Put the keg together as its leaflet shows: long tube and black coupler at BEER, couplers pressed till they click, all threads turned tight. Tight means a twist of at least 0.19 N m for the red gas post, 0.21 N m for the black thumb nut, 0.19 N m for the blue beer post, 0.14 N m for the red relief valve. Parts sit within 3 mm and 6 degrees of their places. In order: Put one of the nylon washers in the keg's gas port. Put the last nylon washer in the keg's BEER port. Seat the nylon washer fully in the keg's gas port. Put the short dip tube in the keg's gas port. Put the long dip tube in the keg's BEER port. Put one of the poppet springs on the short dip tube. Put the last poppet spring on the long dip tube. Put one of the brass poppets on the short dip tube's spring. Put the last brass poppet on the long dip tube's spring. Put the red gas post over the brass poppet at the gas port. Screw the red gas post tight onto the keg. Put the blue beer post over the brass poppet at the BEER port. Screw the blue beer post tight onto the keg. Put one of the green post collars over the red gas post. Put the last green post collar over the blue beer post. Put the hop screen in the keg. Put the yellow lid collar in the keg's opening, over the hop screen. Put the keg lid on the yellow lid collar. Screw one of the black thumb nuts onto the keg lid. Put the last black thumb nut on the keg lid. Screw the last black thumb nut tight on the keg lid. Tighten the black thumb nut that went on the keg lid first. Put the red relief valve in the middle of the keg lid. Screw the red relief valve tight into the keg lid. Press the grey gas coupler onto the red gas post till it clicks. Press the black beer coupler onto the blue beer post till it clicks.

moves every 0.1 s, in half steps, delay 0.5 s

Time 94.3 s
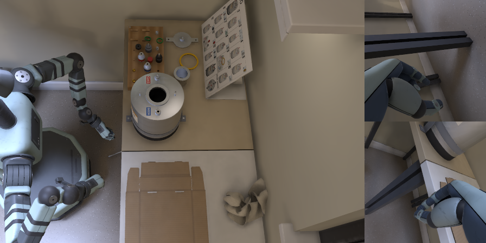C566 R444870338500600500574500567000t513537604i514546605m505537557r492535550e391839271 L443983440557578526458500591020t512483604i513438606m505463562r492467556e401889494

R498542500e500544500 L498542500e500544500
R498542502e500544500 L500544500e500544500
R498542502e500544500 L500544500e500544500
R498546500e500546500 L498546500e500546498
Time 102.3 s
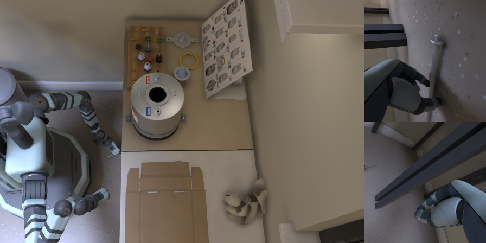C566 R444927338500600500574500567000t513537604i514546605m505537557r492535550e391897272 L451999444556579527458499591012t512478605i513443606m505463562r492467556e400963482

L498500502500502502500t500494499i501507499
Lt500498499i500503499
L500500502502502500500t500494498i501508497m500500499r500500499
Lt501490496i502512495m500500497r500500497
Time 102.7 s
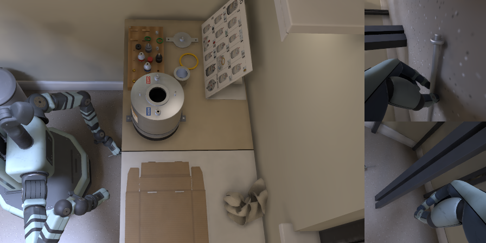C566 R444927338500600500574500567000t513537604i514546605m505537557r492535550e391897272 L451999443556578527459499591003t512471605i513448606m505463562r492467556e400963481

L500500500502502502500t501492497i502509497
Lt501495498i501505498m500500497
L500500500500500500500m500500497r500500498
Lr500500498
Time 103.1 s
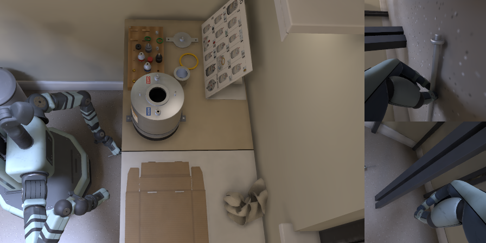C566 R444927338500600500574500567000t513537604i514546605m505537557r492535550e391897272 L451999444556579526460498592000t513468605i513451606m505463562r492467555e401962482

Lt501493498i501507498m500500497
Lt501495499i501505499r500499498
hold
Lt501494498i501506498
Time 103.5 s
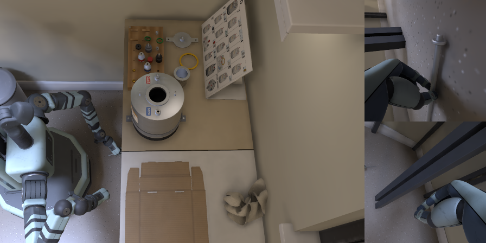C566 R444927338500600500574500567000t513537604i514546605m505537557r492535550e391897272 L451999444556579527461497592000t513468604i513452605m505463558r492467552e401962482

L498500500502502502500t501492497i501507497r500499499
Lt501491497i501508497m500500499r500499499
Lt500493498i501507498m500500498r500499498
Lt500494498i501506498m500500499
Lt500493498i501507498
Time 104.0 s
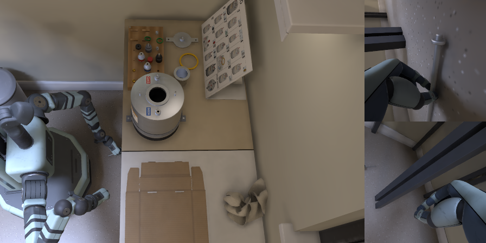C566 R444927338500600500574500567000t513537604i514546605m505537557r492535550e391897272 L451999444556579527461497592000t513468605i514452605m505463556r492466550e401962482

Lt501492497i501509497
Lt501490497i502510497m500500499
L500498500t501489496i502511496
L500494500
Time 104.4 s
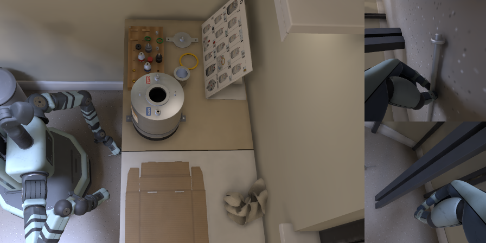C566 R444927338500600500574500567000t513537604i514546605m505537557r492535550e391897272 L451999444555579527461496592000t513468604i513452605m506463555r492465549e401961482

L500490500t501491497i501509497r500499499
L502484500t501495498i501506498
L502482500t501496499i501505499m500500501r500500501
L500482500m500500502r500501502
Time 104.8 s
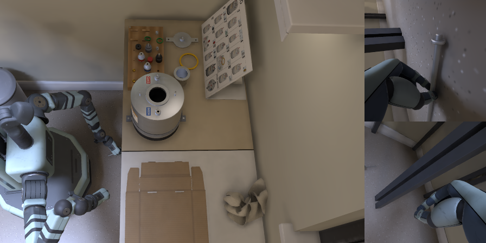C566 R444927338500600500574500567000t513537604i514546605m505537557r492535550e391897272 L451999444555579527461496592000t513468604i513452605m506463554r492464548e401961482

L500482500
L500486500r500501502
hold
hold
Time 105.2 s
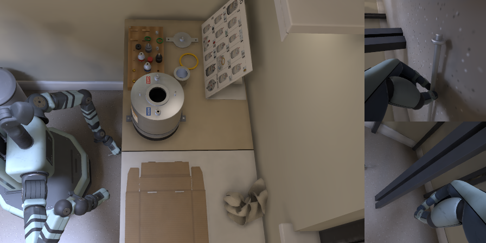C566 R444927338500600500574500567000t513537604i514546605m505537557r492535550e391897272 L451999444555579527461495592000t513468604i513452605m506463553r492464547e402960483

L500498500
hold
hold
hold
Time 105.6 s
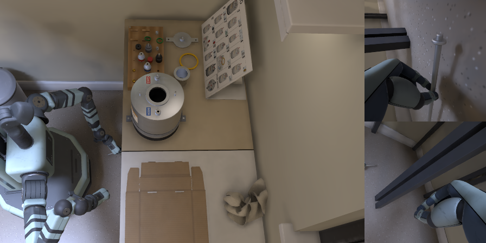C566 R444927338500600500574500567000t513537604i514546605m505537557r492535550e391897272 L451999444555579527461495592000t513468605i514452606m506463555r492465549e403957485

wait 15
L498484500
L496470501498500500500
L496464503491494504500
L497464505483488508500
L497468505476482511500e484482532
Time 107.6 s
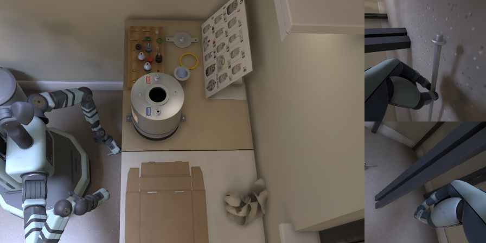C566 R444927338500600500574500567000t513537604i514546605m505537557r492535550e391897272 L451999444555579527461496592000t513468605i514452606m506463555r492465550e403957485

L497472507472480514500
L497474507470480514500
L499474504470480514500
L497476507472480514500
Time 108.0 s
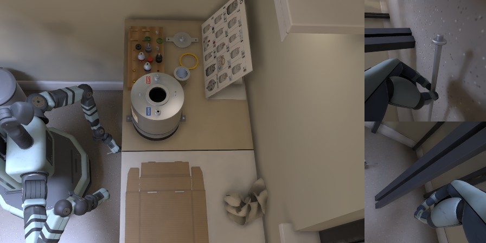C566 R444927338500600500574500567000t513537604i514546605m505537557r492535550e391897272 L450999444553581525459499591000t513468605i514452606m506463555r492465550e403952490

L495478507472480514500
L495480507470478514500
L495480507470478514500t502494498m500500501
L497480507472480514500
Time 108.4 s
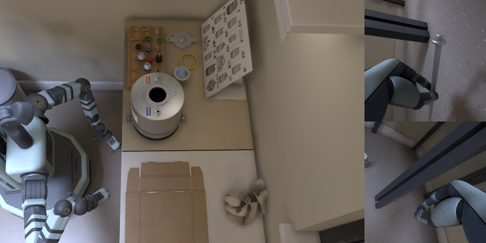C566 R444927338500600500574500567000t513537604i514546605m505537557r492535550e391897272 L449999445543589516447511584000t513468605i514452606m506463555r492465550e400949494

L497480507472480514500
L495480507470480514500
L494482509472480514500
L494482509472480514500e475500515
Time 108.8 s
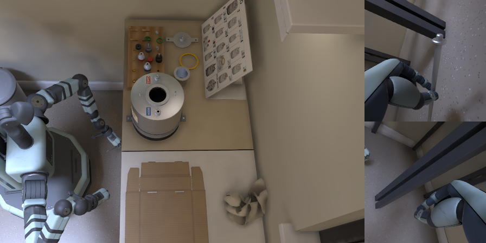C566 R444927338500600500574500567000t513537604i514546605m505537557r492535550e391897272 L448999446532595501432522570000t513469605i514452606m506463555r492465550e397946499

L496482509472480514500
L496484509472480514500
L493484507470480514500
L494482509470478514500t500495499i500505498
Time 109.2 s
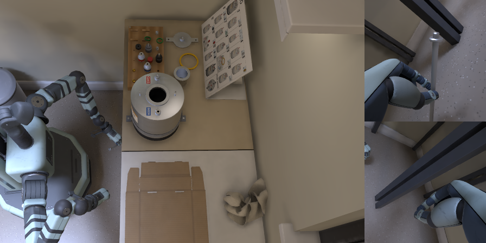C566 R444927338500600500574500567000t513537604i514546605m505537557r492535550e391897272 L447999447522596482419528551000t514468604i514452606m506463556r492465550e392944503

L494482509472478514500
L492484510472480514500
L492484510472480514500
L492482512472480514500
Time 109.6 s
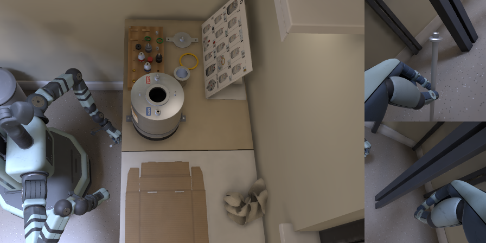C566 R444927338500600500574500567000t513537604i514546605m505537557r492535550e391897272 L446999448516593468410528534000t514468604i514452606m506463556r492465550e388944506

L492482512470480514500
L490482510470480514500
L490482510472478514500
L488480513472478514500
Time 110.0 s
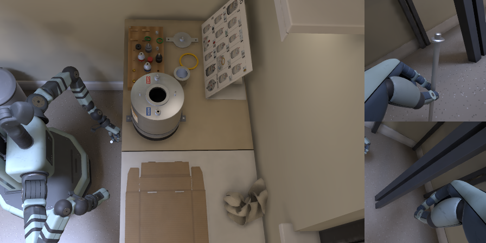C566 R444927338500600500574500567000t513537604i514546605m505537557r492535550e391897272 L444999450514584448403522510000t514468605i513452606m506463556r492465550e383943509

L488482513474482512500
L493486507483490508500
hold
hold
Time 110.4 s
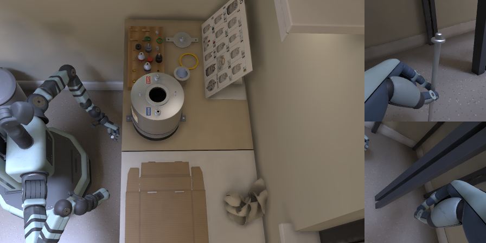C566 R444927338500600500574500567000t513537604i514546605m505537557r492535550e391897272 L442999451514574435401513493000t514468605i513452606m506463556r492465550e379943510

hold
R498498500
R498492500 L500494500
R500486500e500486500 L500486500e494492501
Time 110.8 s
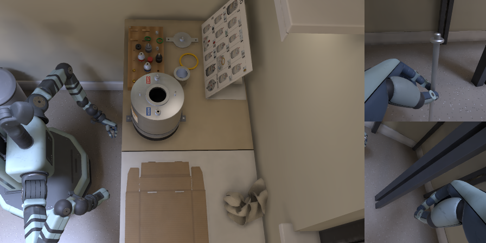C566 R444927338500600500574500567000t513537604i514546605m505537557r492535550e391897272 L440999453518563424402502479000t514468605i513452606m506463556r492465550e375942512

R500480500e500480500 L498478500e496482499
R498474500e500474500 L498474498e500474498
R498468498e500468500 L500468500e502470498
R498462498e500462500 L500462500e502464498
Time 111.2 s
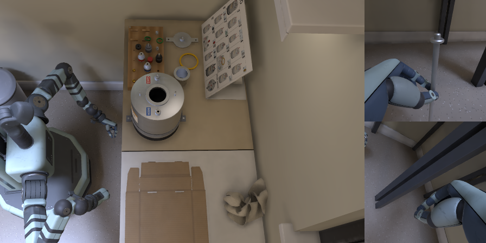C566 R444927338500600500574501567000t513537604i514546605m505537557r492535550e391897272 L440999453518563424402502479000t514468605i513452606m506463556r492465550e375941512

R500456500e500458500 L500456500e500458500
R500450500e502454502 L500450500e498456502
R498448500e500452502 L500448500e496452503
R498452500e500454502 L500452500e500454500
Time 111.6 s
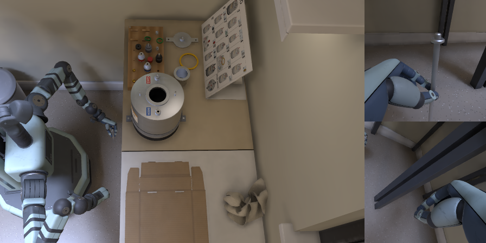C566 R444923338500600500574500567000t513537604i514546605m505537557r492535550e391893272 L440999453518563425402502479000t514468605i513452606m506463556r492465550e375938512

R498456500e500456500 L498454500t499495498e500456500
R498456500e500456500 L498454500e500456500
R498454500e500456500 L500456500e500458500
R500456500e502458502 L500458500e502460500
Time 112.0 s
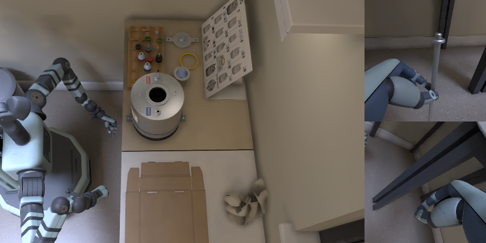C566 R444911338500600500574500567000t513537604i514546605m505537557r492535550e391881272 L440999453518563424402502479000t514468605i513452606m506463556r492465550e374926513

R500460500e502462500 L498460500e502462500
R498464498e500462500 L500462500e502464500
R498462498e500462500 L500462500e502464498
R498458500e500458500 L500458500e500460500
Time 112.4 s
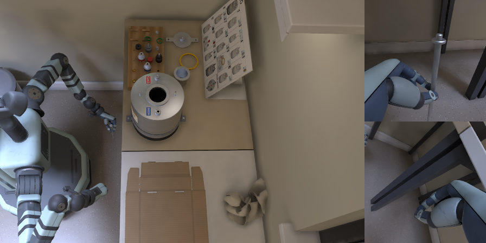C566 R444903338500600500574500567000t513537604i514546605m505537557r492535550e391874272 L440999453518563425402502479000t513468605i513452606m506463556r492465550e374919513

R498458500e500458500 L498458500e500460500
R498460500e500460500 L498460500e502462500
R498462500e502462500 L500460500e502462500
R500460500e502460500 L500460500e500462500
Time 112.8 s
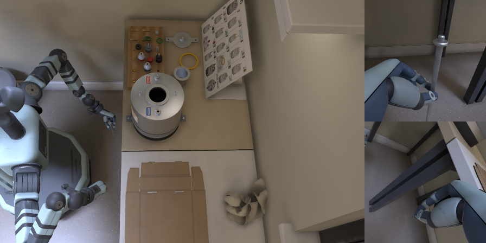C566 R444893338500600500574501567000t513537604i514546605m505537557r492535550e391863272 L440990453518563424402502479000t512468604i513452606m506463556r492465550e374908513

R500460500e500460500 L498460500e500462498
R498456500e500458500 L498456500t502495498e500460500
R498456498e500458500 L500456500e500460500
R498458498e500460500 L500458500e502460500
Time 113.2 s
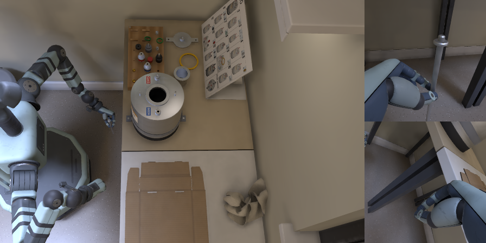C566 R444884338500600500574500567000t513537604i514546605m505537557r492535550e391854272 L440981453518563424402502479000t512468604i513452606m506463556r492465550e374899513

R498460500e502460500 L500460498e502462500
R498460500e502460500 L500460498e502462498
R498458500e500456500 L498458500e502458500
R498460500e500458500 L498458500e502460500
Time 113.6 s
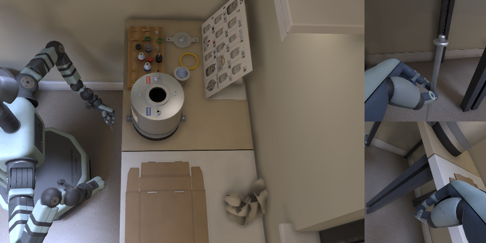C566 R444876338500600500574500567000t513537604i514546605m505537557r492535550e391847272 L440973453518563424402502479000t512468604i513452606m506463556r492465550e374892513

R498456500e500458500 L500456500e500460500
R500458498e502460500 L500458500e500460500
R500458498e502460500 L498458500e502460500
R498458500e500458500 L498458500e500460500
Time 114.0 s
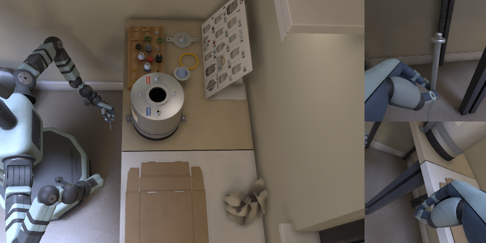C566 R444867338500600500574500567000t513537604i514546605m505537557r492535550e391839272 L440964453518563425402502479000t513468604i513452606m506463556r492465550e374884513

R498458500e500458500 L500456500e500460500
R498458500e500458500 L500458500e502460500
R498460500e500460500 L500460500e502462500
R498460500e502462500 L498462500e500464500
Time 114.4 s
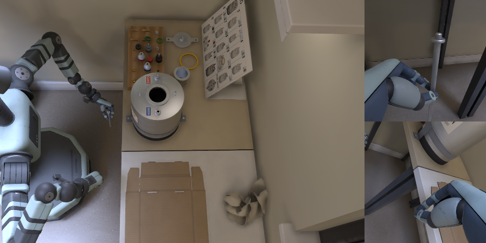C566 R444858338500600500574500567000t513537604i514546605m505537557r492535550e391829272 L440955453518563425402502479000t513468604i513452606m506463556r492465550e374874513

R498462498e502462500 L498462500e500464498
R498460498e500458500 L498458500e502460498
R498456500e500456500 L500454498e502456500
R498456500e500458500 L500456500e502460500
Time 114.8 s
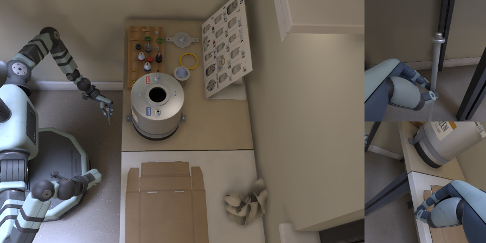C566 R444849338500600500574500567000t513537604i514546605m505537557r492535550e391820272 L440946453518563425402502479000t513468604i513452606m506463556r492465550e374865513

R498458500e500460500 L498458500e500460500
R498460500e502460500 L498460500e502462500
R498464500e502462500 L500464500e504464497
R498472498e500468498 L500472500e505470495
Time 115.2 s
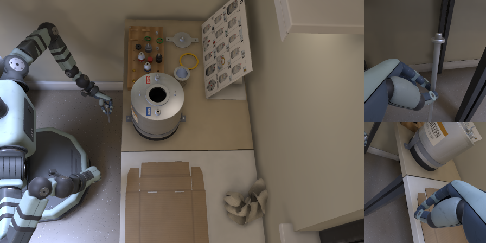C566 R444841338500600499574501567000t513537604i514546605m505537557r492535550e391812272 L440938453518563425402502479000t513468604i513452606m506463556r492465550e374857513

R498478498e500476498 L498478500e503478495
R498484500e500484500 L498484498e502486498
L500490498e502494500
Lt500495499
